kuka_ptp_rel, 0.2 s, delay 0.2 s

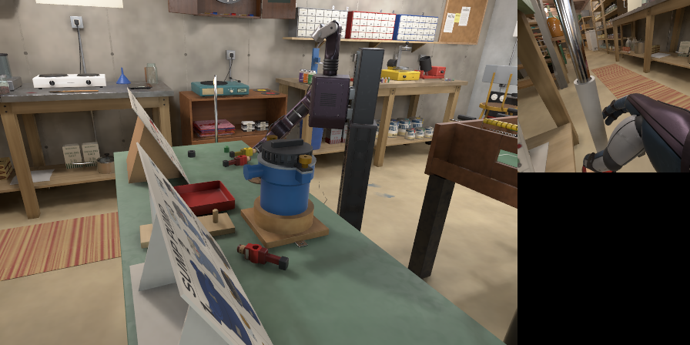R joints 41 6 -80 36 4 4 111, 554 66 523, 4 74 -67, 100 -8 -3, 52, tips 12 7 105, 20 72 106, 6 72 106, -8 34 54, -18 33 50. Torso joints 526. Base. Camera 30 1543 1245, 19 -91 -37, -98 -22 3

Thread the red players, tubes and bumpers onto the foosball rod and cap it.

PTP_REL {A1 -0.41, A2 4.66, A3 -0.06, A4 7.40, A5 0.31, A6 -2.74, A7 0.05}
GRIP(52.0)
